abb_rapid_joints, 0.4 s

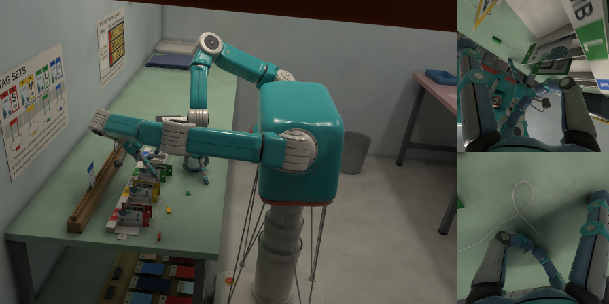R joints 120 26 -113 112 -73 48 67, 348 -31 -2, -1 -1 -100, -87 -50 1, 1, tips 0 -7 110, 96 0 109, 0 8 110, -96 0 109. L joints 97 21 -93 37 -29 106 44, 479 54 97, -70 -33 -64, 68 0 -74, 13, tips 0 13 111, 96 0 109, 0 -13 111, -96 0 109. Torso joints 315. Base. Camera 227 1302 788, 0 -89 -46, -100 -5 8
T_ROB_R: MoveAbsJ [120.1,25.8,-112.5,111.8,-73.5,48.5,66.6], vmax, fine, tool0;
T_ROB_R: g_MoveTo 1.5;
T_ROB_R: Set_thumb [0.0,-7.1,110.3];
T_ROB_R: Set_index [95.8,0.0,108.8];
T_ROB_R: Set_middle [0.0,7.8,110.5];
T_ROB_R: Set_ring [-96.2,0.0,108.6];
T_ROB_L: MoveAbsJ [96.7,21.1,-92.7,37.1,-29.1,106.5,44.4], vmax, fine, tool0;
T_ROB_L: g_MoveTo 12.8;
T_ROB_L: Set_thumb [0.0,13.3,111.1];
T_ROB_L: Set_index [95.9,0.0,108.9];
T_ROB_L: Set_middle [0.0,-12.8,111.3];
T_ROB_L: Set_ring [-95.8,0.0,108.9];
Set_torso [314.6];
Set_base [0.0,0.0,0.0];

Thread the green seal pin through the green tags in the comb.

T_ROB_R: MoveAbsJ [120.0,25.7,-112.5,111.8,-73.5,48.4,66.6], vmax, fine, tool0;
T_ROB_R: g_MoveTo 0.0;
T_ROB_R: Set_thumb [0.0,-4.6,108.9];
T_ROB_R: Set_index [92.7,0.0,111.3];
T_ROB_R: Set_middle [0.0,2.8,107.2];
T_ROB_R: Set_ring [-94.2,0.0,110.6];
T_ROB_L: MoveAbsJ [96.7,21.1,-92.7,37.0,-29.1,106.6,44.4], vmax, fine, tool0;
T_ROB_L: g_MoveTo 12.6;
T_ROB_L: Set_thumb [0.0,13.5,111.4];
T_ROB_L: Set_index [95.8,0.0,108.4];
T_ROB_L: Set_middle [0.0,-12.6,111.5];
T_ROB_L: Set_ring [-95.9,0.0,108.5];
Set_base [0.2,0.0,0.0];
